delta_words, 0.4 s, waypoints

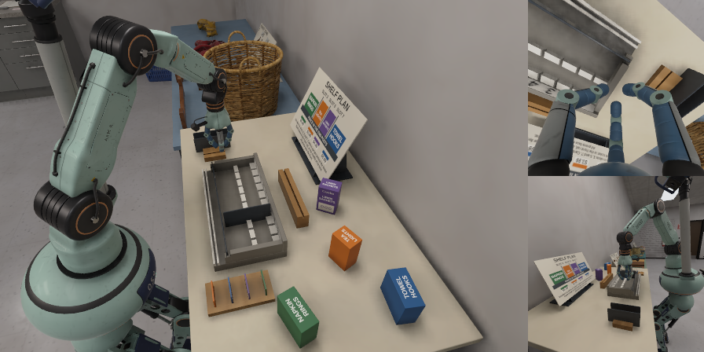R -179 674 938, -1 100 -2, -22 2 98, 24, tips 0 -20 146, 17 10 147, -17 10 146. Base. Camera 821, -2 66 75, 100 3 0

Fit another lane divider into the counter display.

R left 57 down 9 away 147 tipaway 1t500500500i500500500m500500500
